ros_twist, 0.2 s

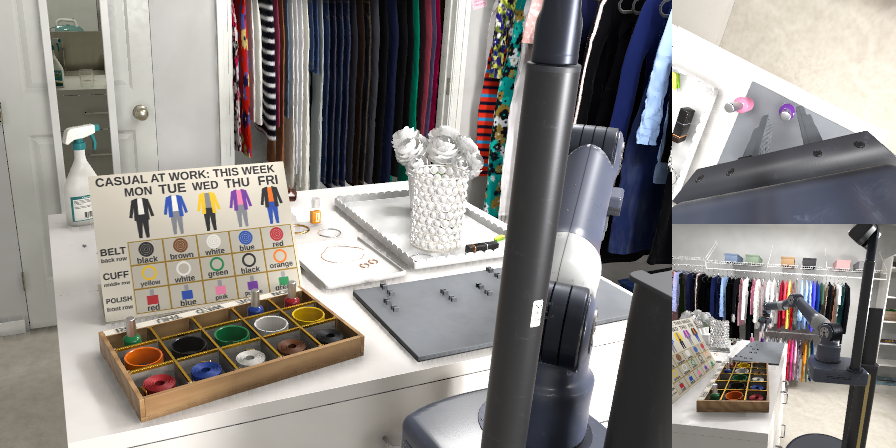R 550 -531 1027, 20 -22 -95, -74 -67 0, 37. Base. Camera -624 626 1592, 86 -37 -34, -39 -92 3

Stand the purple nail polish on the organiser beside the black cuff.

twist: {linear: {x: -0.003, y: 0.004, z: -0.055}, angular: {x: 0.00, y: 0.00, z: 0.00}}
gripper: {position: 0.037}
cmd_vel: {linear: {x: 0.000, y: 0.000}, angular: {z: 0.00}}
